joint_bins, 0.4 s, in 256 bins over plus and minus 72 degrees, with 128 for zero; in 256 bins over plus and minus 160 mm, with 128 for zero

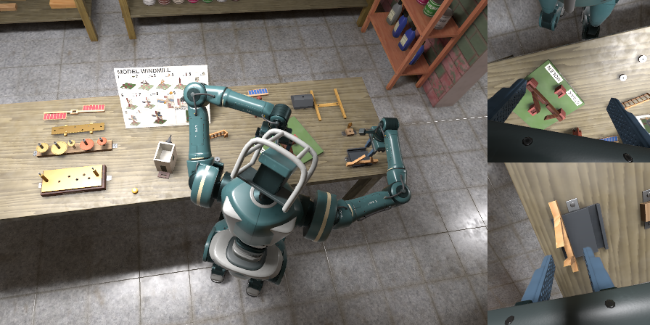R joints 84 58 -78 74 -95 96 -95, 523 -415 128, 0 0 -100, 93 37 0, 40. L joints 129 22 -84 113 -49 93 -85, 271 25 328, 0 0 -100, 0 100 0, 110. Torso joints 345. Base. Camera -432 19 1472, 46 7 -88, 28 -96 7

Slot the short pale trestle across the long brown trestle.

127 129 128 122 127 127 115 92 128 128 128 128 128 128 128 255 128 128 128 128
